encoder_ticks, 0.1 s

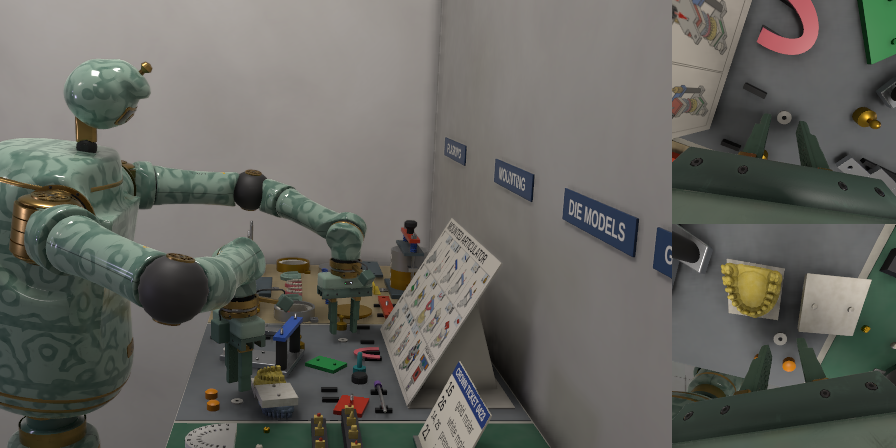R joints 91 49 -95 129 -134 102 20, 373 -178 897, 1 0 -100, 50 -86 0, 35. L joints 96 24 -101 71 -116 93 -55, 582 151 883, 0 0 -100, -97 -25 0, 35. Torso joints 295. Base. Camera 441 -1476 1426, 7 98 -19, 100 -7 3
3080,2602,963,3521,527,3208,2272,35,3142,2315,897,2860,725,3106,1420,35,295,0,0,2048

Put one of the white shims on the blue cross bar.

3080,2602,963,3521,527,3208,2273,35,3125,2311,896,2851,722,3091,1421,35,295,0,0,2048
